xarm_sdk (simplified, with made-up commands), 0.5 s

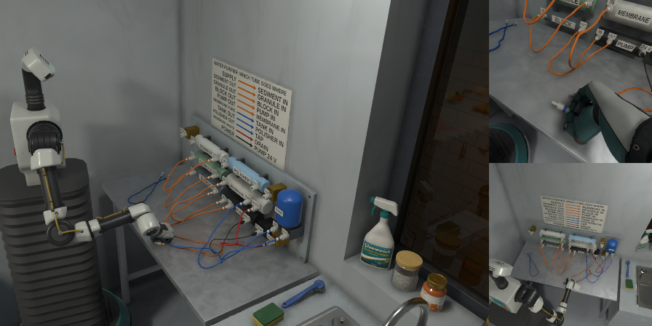R 403 -261 820, -15 39 -91, 93 37 0, 0, tips 18 36 106, 19 53 107, 7 44 70, -10 40 62, -21 39 56. Base. Camera 108 -1832 1970, 36 82 -44, 93 -38 5
arm.set_servo_cartesian([403.1, -261.0, 819.6, -180.0, -24.8, 111.6])
arm.set_gripper_position(0)
arm.move_thumb(17.6, 36.5, 105.7)
arm.move_index(19.2, 53.4, 107.4)
arm.move_middle(6.5, 43.6, 69.8)
arm.move_ring(-9.7, 39.9, 62.2)
arm.move_little(-20.7, 39.1, 56.0)
base.move(0.0, 0.0, 0.0)

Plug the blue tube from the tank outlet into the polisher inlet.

arm.set_servo_cartesian([403.3, -261.0, 847.4, -180.0, -24.8, 111.7])
arm.move_thumb(18.1, 41.0, 103.6)
arm.move_index(19.9, 48.6, 104.8)
arm.move_middle(6.6, 43.7, 63.9)
arm.move_ring(-9.7, 39.9, 58.3)
arm.move_little(-21.1, 40.7, 51.9)
base.move(0.0, -0.1, 0.0)
